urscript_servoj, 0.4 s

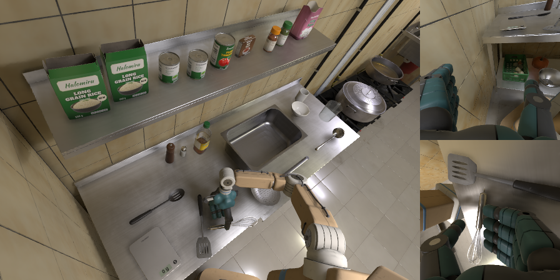R joints -10 56 103 78 -94 71, 283 -419 921, -15 37 -92, 43 -81 -40, 43, tips 0 -73 181, 43 -4 172, 14 -4 172, -14 -4 172, -43 -4 172. L joints -53 11 116 95 -36 -15, 228 223 888, 79 -43 -43, -52 -84 -12, 156, tips 0 97 180, 43 -93 183, 14 -93 183, -14 -93 183, -43 -93 183. Torso joints 652. Camera 515 -16 2130, -7 -58 -81, -97 -15 18
servoj([-0.1791, 0.9776, 1.8057, 1.3588, -1.6345, 1.2370]) # right
rq_move(185) # right
set_thumb([0.000, -0.073, 0.181]) # right
set_index([0.043, -0.004, 0.172]) # right
set_middle([0.014, -0.004, 0.172]) # right
set_ring([-0.014, -0.004, 0.172]) # right
set_little([-0.043, -0.004, 0.172]) # right
servoj([-0.9278, 0.1960, 2.0321, 1.6563, -0.6226, -0.2643]) # left
rq_move(0) # left
set_thumb([0.000, 0.097, 0.180]) # left
set_index([0.043, -0.093, 0.183]) # left
set_middle([0.014, -0.093, 0.183]) # left
set_ring([-0.014, -0.093, 0.183]) # left
set_little([-0.043, -0.093, 0.183]) # left
set_torso([0.652])

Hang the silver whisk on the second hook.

servoj([-0.1710, 0.9010, 1.7451, 1.2966, -1.6429, 1.2589]) # right
rq_move(186) # right
set_thumb([0.000, -0.072, 0.181]) # right
